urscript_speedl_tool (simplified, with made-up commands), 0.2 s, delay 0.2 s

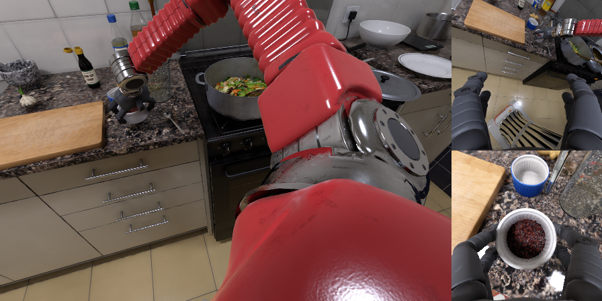R -310 438 622, -33 81 48, 75 -8 66, 78, tips 19 -49 147, 18 45 147, -18 44 147, -18 -47 146. L -357 194 102, 5 67 74, 87 -40 30, 126, tips 18 74 147, 18 -74 147, -18 -74 147, -18 74 147. Camera 493, 0 71 70, 100 0 0

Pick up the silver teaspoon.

right: speedl(in_tool([0.059, 0.074, -0.123, -0.58, 0.04, -0.41]), a=5)
right: rq_move(127)
right: set_thumb([0.000, 0.000, 0.000])
right: set_index([0.000, 0.000, 0.000])
right: set_middle([0.000, 0.000, 0.000])
right: set_ring([0.000, 0.000, 0.000])
left: speedl(in_tool([0.000, 0.000, 0.000, 0.00, 0.00, 0.00]), a=5)
left: rq_move(0)
left: set_thumb([0.000, 0.000, 0.000])
left: set_index([0.000, 0.000, 0.000])
left: set_middle([0.000, 0.000, 0.000])
left: set_ring([0.000, 0.000, 0.000])
